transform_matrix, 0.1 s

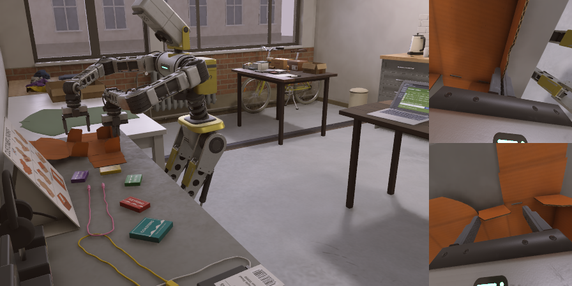R 517 -174 67, 0 0 -100, -100 0 0, 92. L 368 -5 44, 0 -1 -100, -100 2 0, 3. Base. Camera 713 1693 563, -43 -85 -31, -89 46 -2
right matrix: -0.002 -1.000 -0.003 0.517 -1.000 0.002 0.002 -0.174 -0.002 0.003 -1.000 0.067; gripper: 0.092
left matrix: -0.017 -1.000 -0.002 0.368 -1.000 0.018 -0.006 -0.005 0.006 0.002 -1.000 0.044; gripper: 0.003
base: 0.000 0.000 0.000

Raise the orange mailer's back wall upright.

right matrix: -0.001 -1.000 -0.031 0.494 -1.000 0.001 0.000 -0.174 0.000 0.031 -1.000 0.076; gripper: 0.090
left matrix: 0.008 -1.000 -0.003 0.370 -1.000 -0.008 0.001 -0.004 -0.001 0.003 -1.000 0.035; gripper: 0.000
